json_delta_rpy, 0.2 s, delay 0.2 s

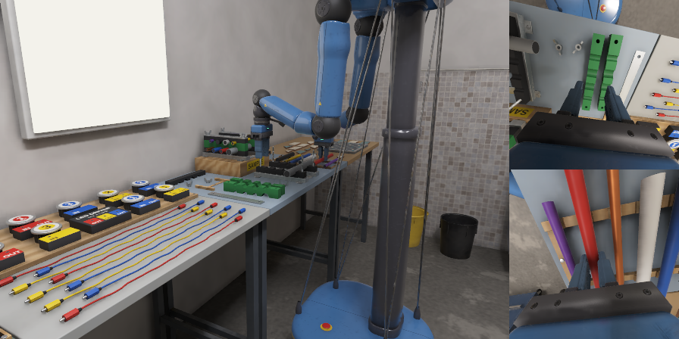R 351 -463 36, 1 -1 -100, 100 0 1, 19. L 390 134 160, 0 0 -100, 0 100 0, 42. Base. Camera -359 1423 456, 51 -83 -23, -86 -52 -1

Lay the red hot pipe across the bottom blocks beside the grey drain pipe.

{"right": {"position": {"x": 5.0, "y": 29.5, "z": 25.1}, "grip": 0.00}}
